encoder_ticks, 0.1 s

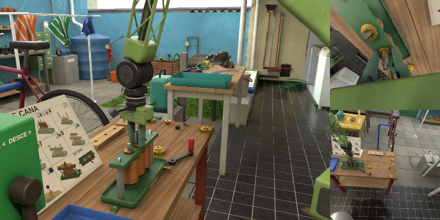R joints -18 46 117 1 17 -80, 732 219 137, 0 0 -100, 99 12 0, 33. Torso joints 775. Base. Camera 26 750 524, 70 -65 -29, -68 -73 0
1844,2567,3381,2057,2244,1138,33,775,0,0,2048

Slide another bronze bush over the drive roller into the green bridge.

1844,2568,3380,2057,2244,1138,46,775,0,0,2048
